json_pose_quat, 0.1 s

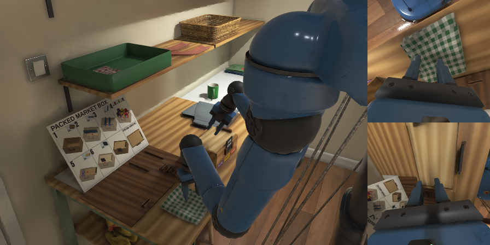R 463 -363 171, 40 0 -91, -91 0 -40, 30. L 407 -77 47, -1 -3 -100, 57 82 -4, 42. Base. Camera 3 654 815, 45 -75 -48, -86 -52 0
{"right": {"position": [0.463, -0.363, 0.171], "rotation": [0.147, -0.694, 0.690, -0.145], "gripper": 0.030}, "left": {"position": [0.407, -0.077, 0.047], "rotation": [0.002, -0.297, -0.955, 0.018], "gripper": 0.042}, "base": [0.000, 0.000, 0.000]}

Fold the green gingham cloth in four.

{"right": {"rotation": [0.147, -0.694, 0.690, -0.144]}, "left": {"position": [0.408, -0.072, 0.052], "rotation": [0.001, -0.355, -0.935, 0.009]}}
